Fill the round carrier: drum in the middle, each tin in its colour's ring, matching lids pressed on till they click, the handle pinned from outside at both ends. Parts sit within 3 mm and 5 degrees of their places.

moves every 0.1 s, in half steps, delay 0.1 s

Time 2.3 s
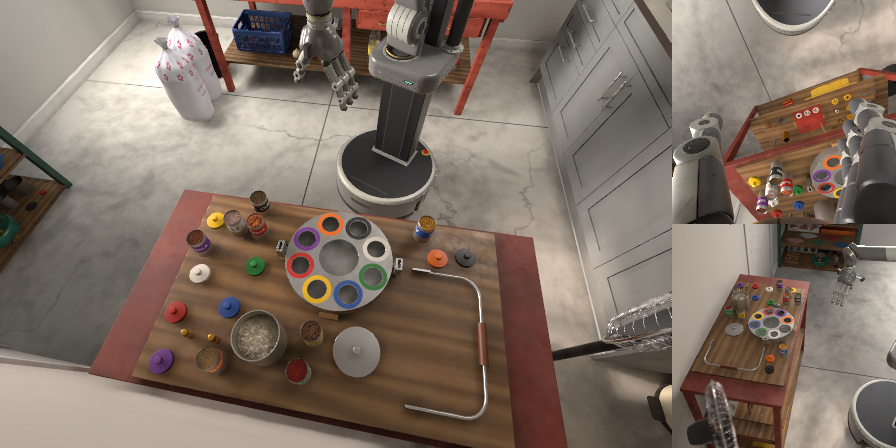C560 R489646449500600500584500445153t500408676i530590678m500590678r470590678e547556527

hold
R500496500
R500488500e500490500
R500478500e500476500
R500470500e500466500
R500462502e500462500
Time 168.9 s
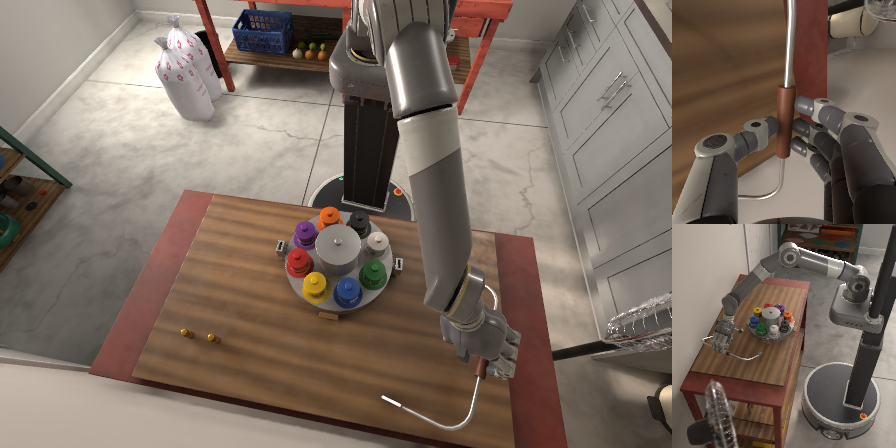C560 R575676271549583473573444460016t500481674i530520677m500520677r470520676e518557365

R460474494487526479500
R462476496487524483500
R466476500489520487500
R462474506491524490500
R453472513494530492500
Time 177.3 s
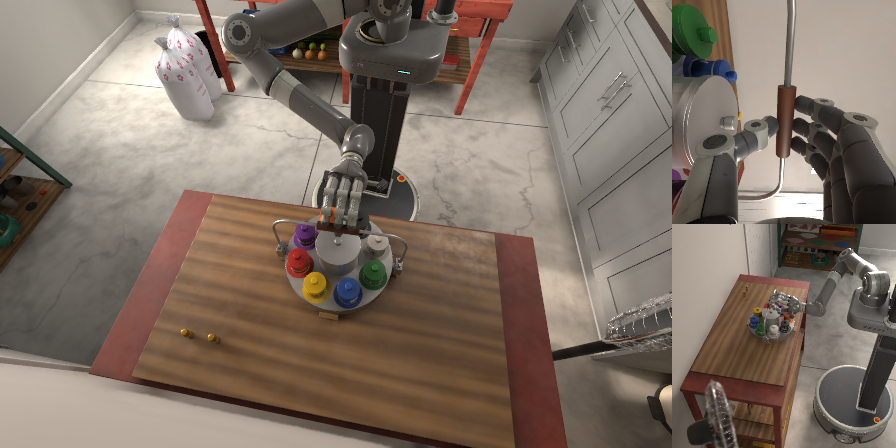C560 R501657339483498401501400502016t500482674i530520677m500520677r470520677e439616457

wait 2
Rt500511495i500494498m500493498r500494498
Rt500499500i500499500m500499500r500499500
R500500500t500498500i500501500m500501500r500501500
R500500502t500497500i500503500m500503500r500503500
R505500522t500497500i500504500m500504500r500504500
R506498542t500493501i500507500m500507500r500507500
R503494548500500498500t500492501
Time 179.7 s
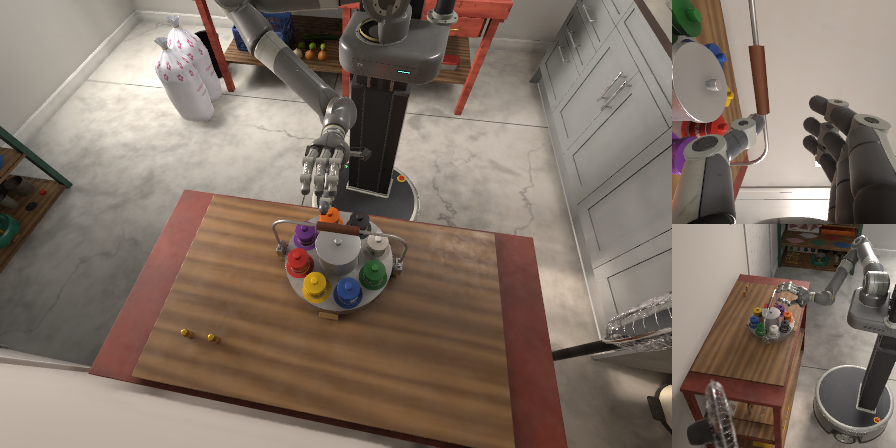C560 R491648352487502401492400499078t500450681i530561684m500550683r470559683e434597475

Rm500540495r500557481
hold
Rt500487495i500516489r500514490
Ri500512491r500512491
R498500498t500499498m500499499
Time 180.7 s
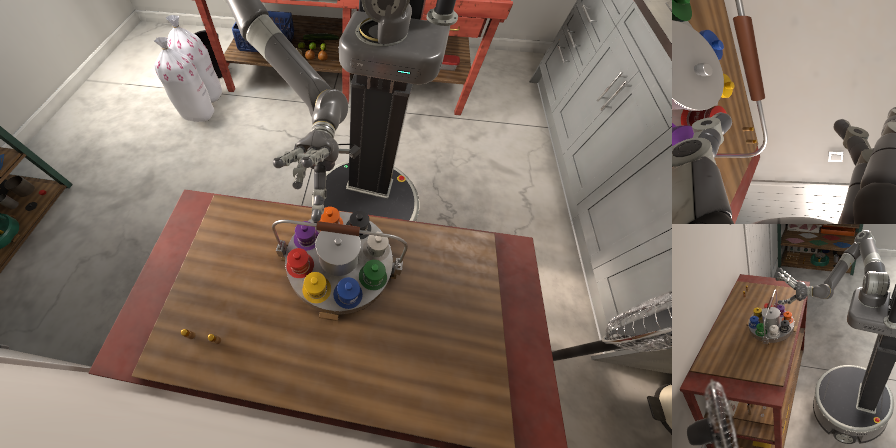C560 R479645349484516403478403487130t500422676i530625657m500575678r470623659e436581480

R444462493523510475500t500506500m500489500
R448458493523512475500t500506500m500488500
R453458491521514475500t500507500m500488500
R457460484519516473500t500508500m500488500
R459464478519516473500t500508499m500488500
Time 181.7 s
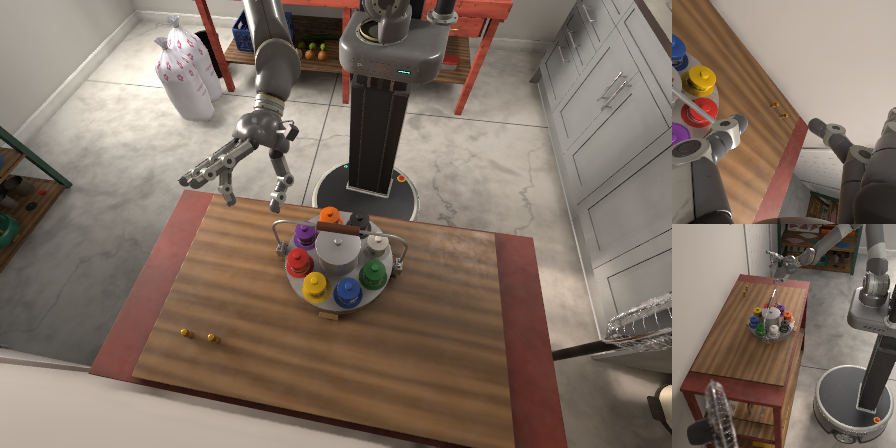C560 R451633335479558421424439476070t500444676i530625657m500537678r470623659e457535470

R447546445505520474500t500510500m500488500e483532439
R445562447503520474500t500512500m500494500e471554442
R445572449499518474500t500512500m500495500e469566444
R447576447497518476500t500512500m500496500e467576450
R447574447495518478500t500512500e465584454
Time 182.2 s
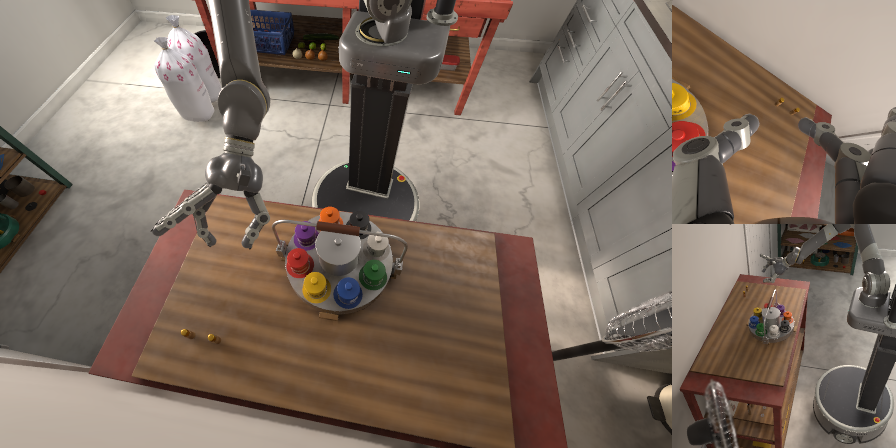C560 R438649321480563425409459489046t500458676i530625657m500528678r470623659e450549454

R447572447493518476500t500512500e466592460
R445572445491518476500t500502499m500496499
R443572443487518477500t500508497i500498502m500485495r500499500
R445568443485518479500t500505500i500500499m500501500r500502498
R445568443483516481500t500508498i500499501m500492497r500501499
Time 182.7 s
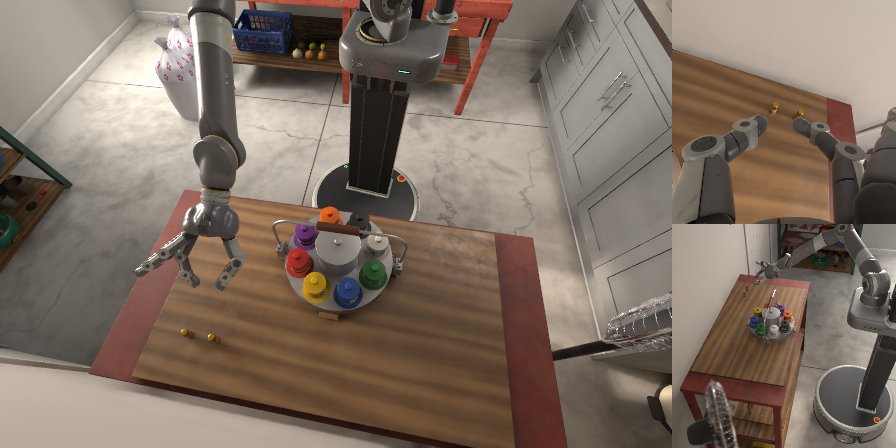C560 R423668304482560422402481508025t500470675i530624658m500518676r470620661e443575443

R443568443481516483500t500499501i500501499m500508502r500505496
R443570445479516485500t500501501i500504496r500505496
R445568447479516487500i500503497
R456556458481514491500m500503501
R468542470486510497500i500504497
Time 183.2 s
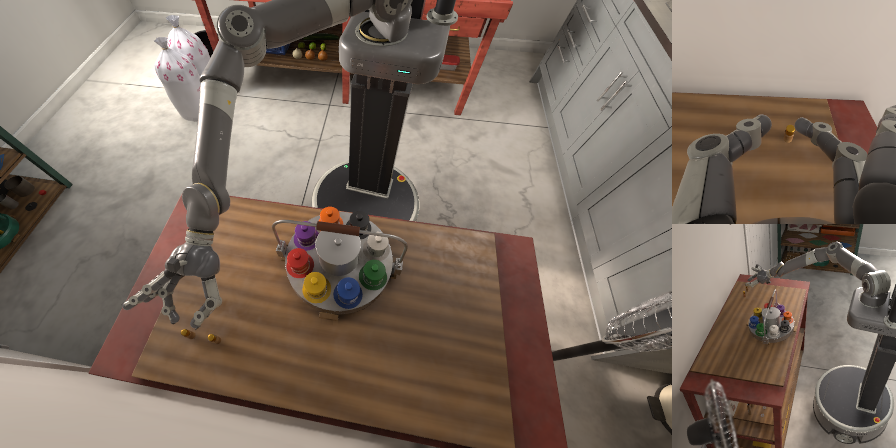C560 R409684289480549415403499523030t500472676i530622659m500525678r470623658e446607433

R479526487492506498500
Ri500502498
R498502502498502502500
hold
hold
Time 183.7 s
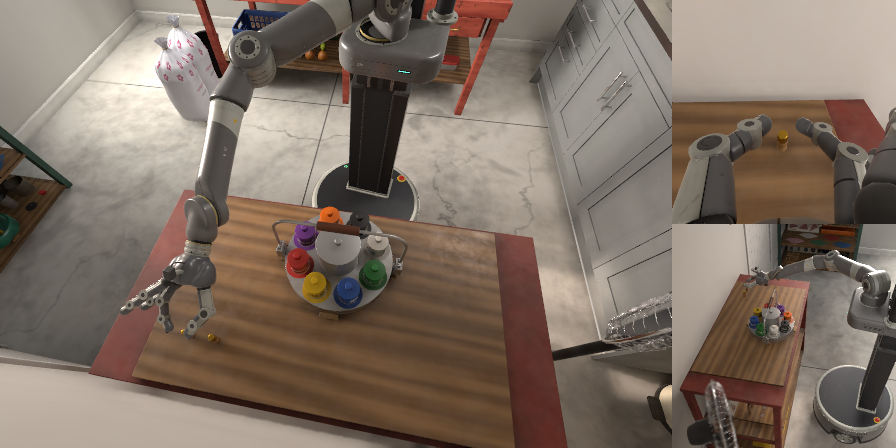C560 R406688287477545414403500525030t500472676i530625657m500525678r470623658e448615432

R500514498t500502500m500498500
R500528498t500503499i500499501m500495499r500501499
R502534498t500511497i500494505m500484495r500498501
R500530500t500503499i500499500m500496499r500501499
R498516502t500510497i500496504m500488496r500499500
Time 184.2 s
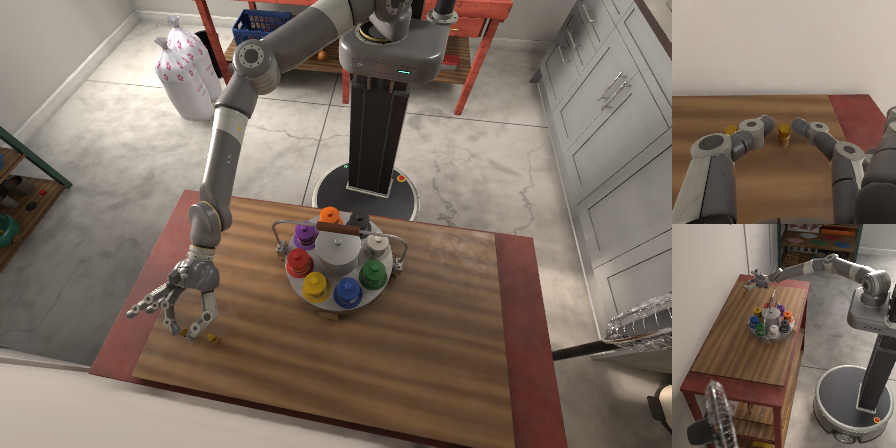C560 R406694286477545414403500525014t500478674i530621660m500516675r470619662e450620431

Rt500497501i500504497m500508503r500503497
R500500500t500496502m500508503r500505496
Rt500499501i500502498m500500501
Rt500512496i500498502m500480492r500503497
Rt500523491i500494505m500464483r500497502
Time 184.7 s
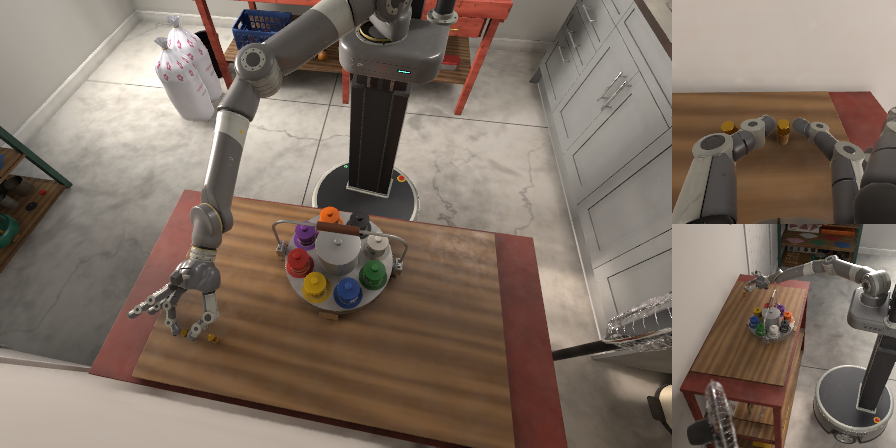C560 R406695287477545414403500525014t500479675i530624658m500516676r470621660e450621431

Rt500499501i500501499m500503502r500504496
Rt500506498i500501499m500491497r500505496
Rt500515494i500497502m500476489r500504497
R500496500t500523489i500492506m500464480r500497502
R500480500m500466480r500492506
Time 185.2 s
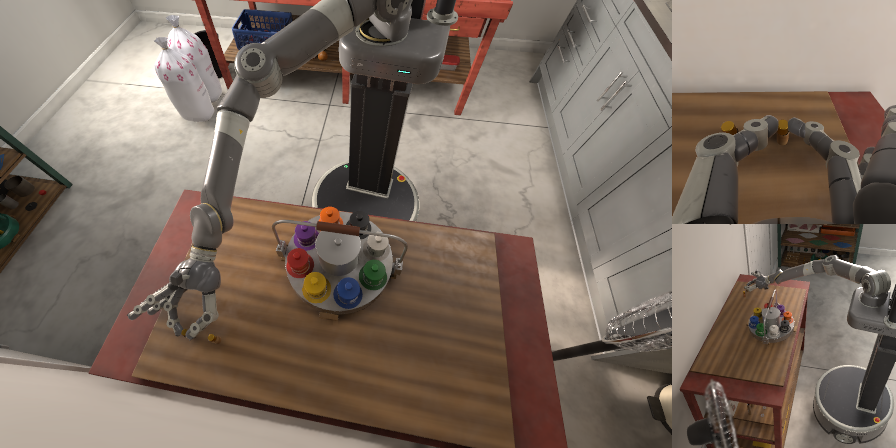C560 R406695287477545414403500525009t500481674i530619662m500513676r470619662e450621431

R502462500t500524489i500492506m500465480r500492506
R502460504502502500500i500492505r500492505
R504468506504504498500i500492505r500492505
R511478511510508497500i500492505r500492505
R517488519516514495500i500492505r500492505e490448501
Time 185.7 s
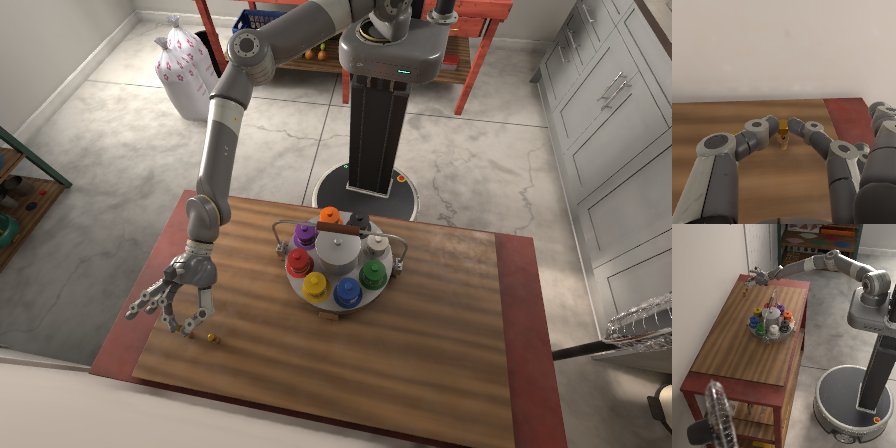C560 R407686288475549416404500529009t500482674i530607670m500514676r470606671e447611433

R522498527522520493500i500492505r500493504e496444494
R524504531526524491500i500491504r500496502e503436484
R524506533525526489500e510432471
R526506533525526487500i500495502r500498501
R524504533525526487500
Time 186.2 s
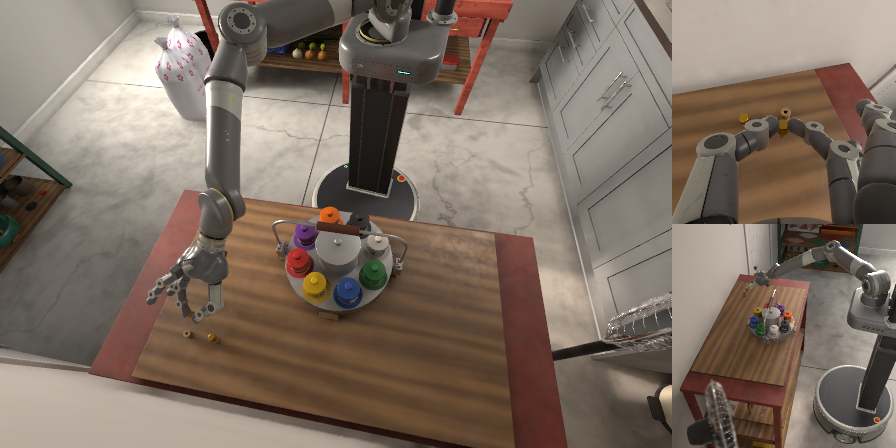C560 R413687297464567435413501549009t500482674i530596675m500514676r470600674e447595429

R524506533525526485500
R524504531525524485500
R524502531523524483500
R524502533523526481500e515490479
R524502531523526481500e513502483
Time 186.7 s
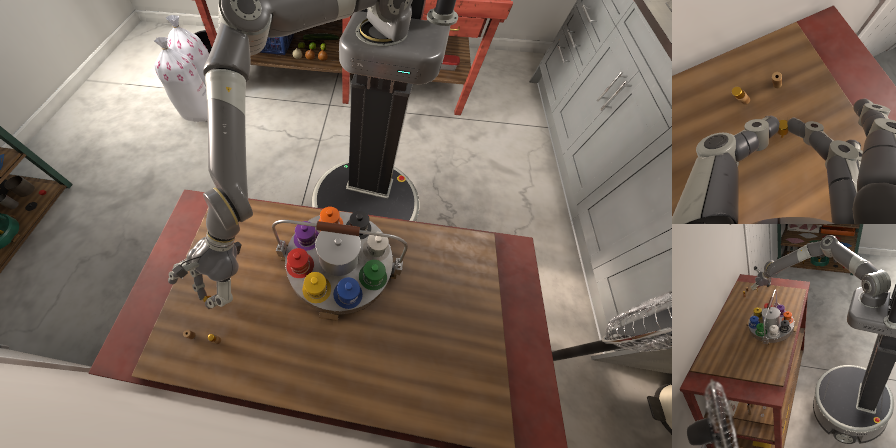C560 R419688307463584460428501569009t500482674i530595676m500514676r470598675e451588423

R524506531521524481500e513502481
R522506531519526479500
R522506531519526477500
R522506533517524477500
R522506533515524477500
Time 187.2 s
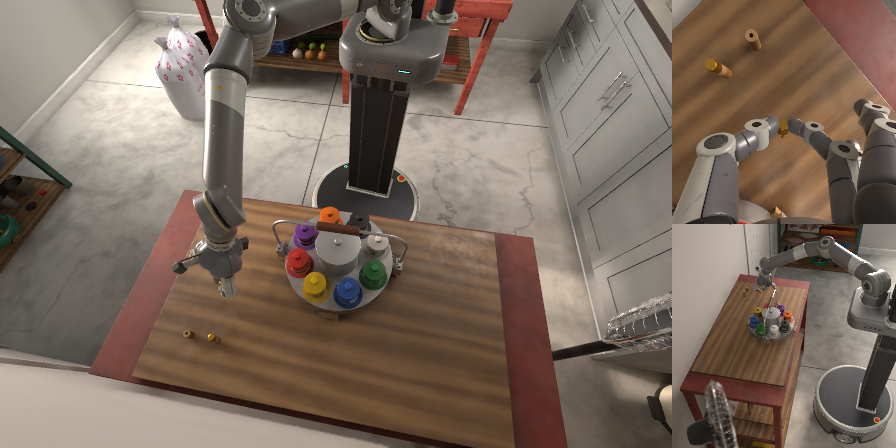C560 R425690316474595483446500584009t500482674i530595676m500514676r470598675e454588419

R520506533515526475500
R520506533515526475500
R520506531513526475500
R520508533511526473500
R520508535509526473500
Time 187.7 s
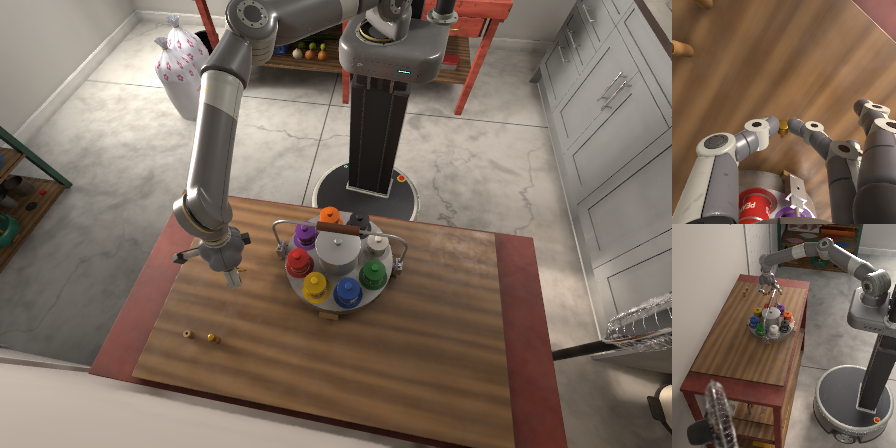C560 R431692326495600498468500595009t500482674i530595676m500514676r470598675e454591419

R518506535507524474500
R518506535506524472500
R520508535504526472500
R520508535504526472500
R518508537502526472500e476530535
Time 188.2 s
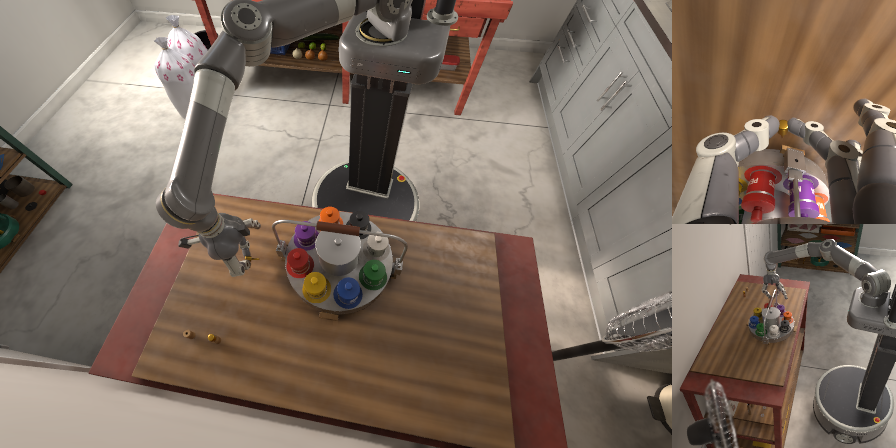C560 R437694336520598501492500600009t500482674i530595676m500514676r470598675e450595425

R520508535500524472500e473540546
R520510537500524472500e473542554
R518508533499524474500e475538553
R516506527499518478500e483530545
R509502520497512484500e488522533
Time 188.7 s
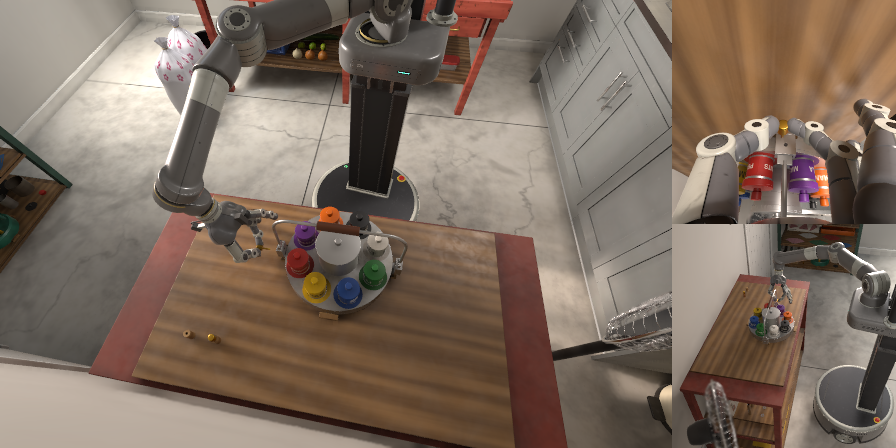C560 R443695345542591494514500599009t500482674i530595676m500514676r470598675e443604439

Re495514518
R502502502500502498500
hold
Rt500522490m500464479r500499500
R502500500
R508500500
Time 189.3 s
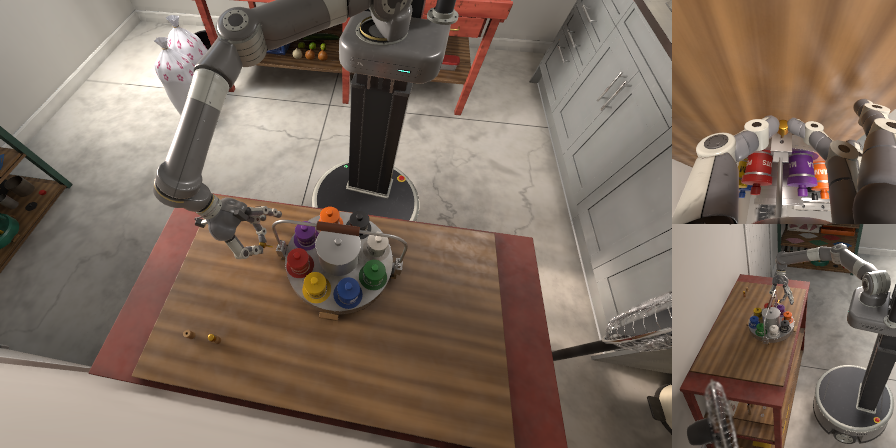C560 R444696346545589492517500599009t500482674i530595676m500514676r470597675e442606441

R514502497r500497501
R516500497
R516500497
R518500497
R518500497
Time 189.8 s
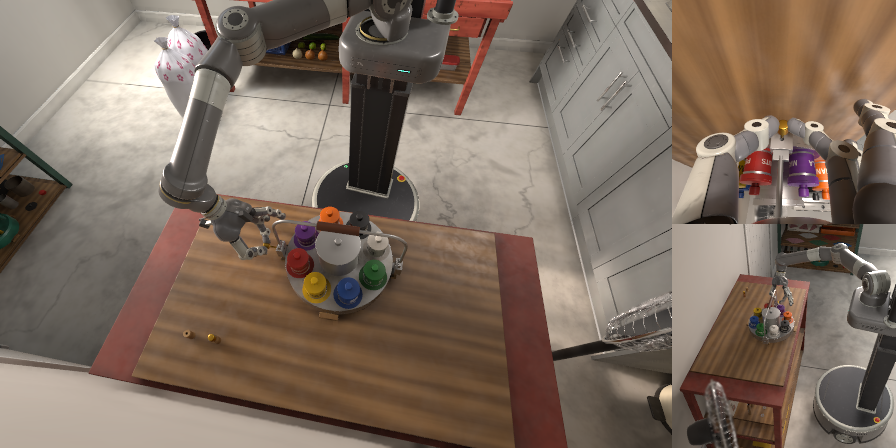C560 R448696345545589492517500599009t500482674i530595676m500513676r470595676e442605442

R512498499
hold
hold
hold
R510500497
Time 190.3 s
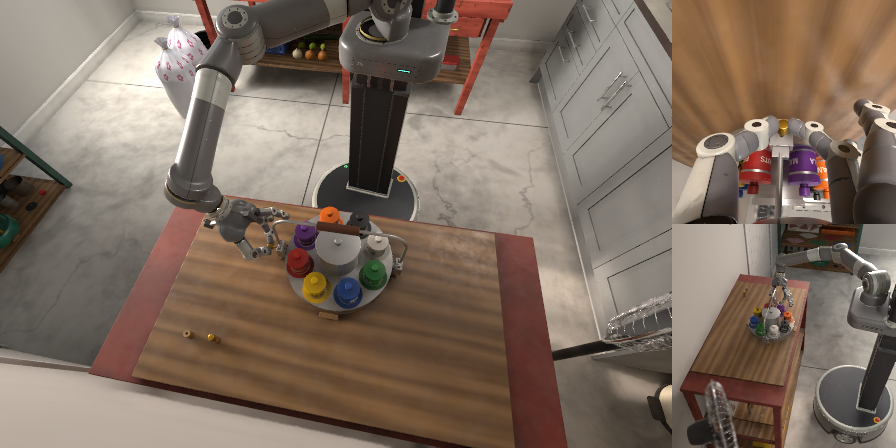C560 R450696345545589492517500599009t500482674i530595676m500513676r470595676e442605442

R520500497
R524500497
R520500497
R510500497
hold
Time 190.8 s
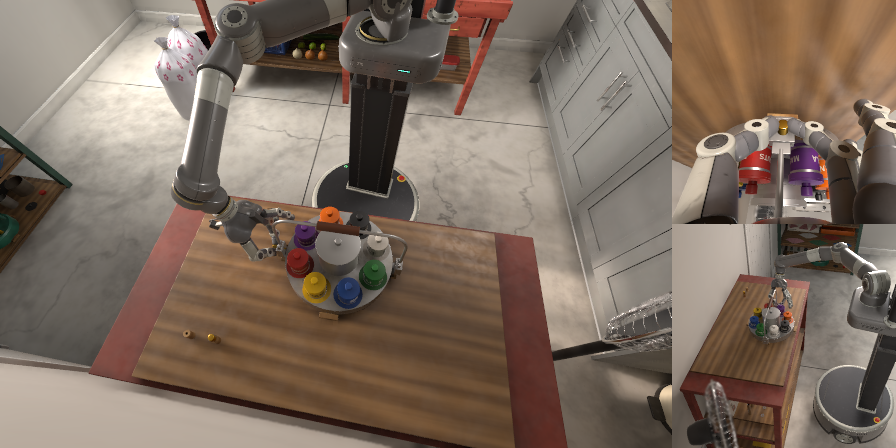C560 R453696344544589492517500599009t500482674i530595676m500513676r470595676e442604442

hold
Rt500512496m500480491
Rt500501500m500499500
Rt500499500m500501500
Rt500497500m500502500
Rt500496500m500503500
Rt500494500i500509496m500508500r500509496
